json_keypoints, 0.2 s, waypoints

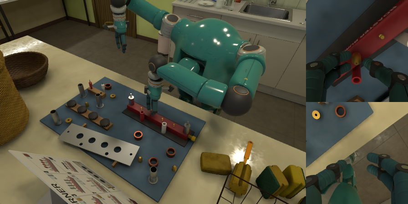R 323 -312 212, 0 0 -100, -32 -95 0, 34, tips 0 -27 146, 12 25 147, -12 25 147. L 417 38 76, 7 -4 -100, 52 85 0, 20, tips 0 19 145, 12 -18 147, -12 -18 147. Base. Camera 833 493 683, -50 -54 -67, -75 66 2
{"right": {"points": [323.0, -311.9, 331.9, 331.4, -286.3, 211.8, 313.7, -337.8, 211.9], "thumb": [0.0, -26.6, 145.5], "index": [11.5, 25.0, 146.8], "middle": [-11.5, 25.0, 146.8]}, "left": {"points": [409.2, 42.7, 195.2, 427.8, 55.2, 75.7, 407.1, 21.5, 75.5], "thumb": [0.0, 19.1, 145.3], "index": [11.5, -17.6, 146.8], "middle": [-11.5, -17.6, 146.6]}, "base": [0.0, 0.0, 0.000]}

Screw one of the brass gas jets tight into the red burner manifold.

{"right": {"points": [323.3, -311.9, 332.5, 331.8, -286.2, 212.4, 314.0, -338.1, 212.6], "thumb": [0.0, -26.5, 145.6], "index": [11.5, 25.6, 147.0], "middle": [-11.5, 25.6, 147.0]}, "left": {"points": [409.3, 44.1, 187.6, 423.6, 57.6, 67.6, 411.1, 20.8, 68.3], "thumb": [0.0, 18.2, 145.3], "index": [11.5, -17.7, 146.8], "middle": [-11.5, -17.7, 146.5]}, "base": [-0.7, 0.0, 0.000]}
